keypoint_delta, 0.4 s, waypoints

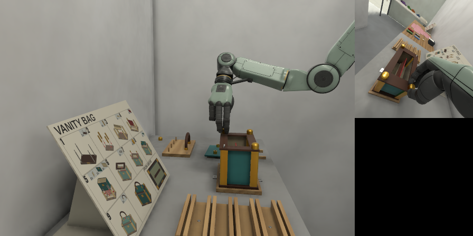R 169 217 967, 1 100 0, -34 1 -94, 13, tips 20 39 148, 31 71 149, 8 71 148, -13 49 75. Base. Camera 373, 0 18 98, 100 1 0

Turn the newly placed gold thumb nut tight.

R501500500505500479493499519t502513496i499493498m500495498r500501496 B500500500
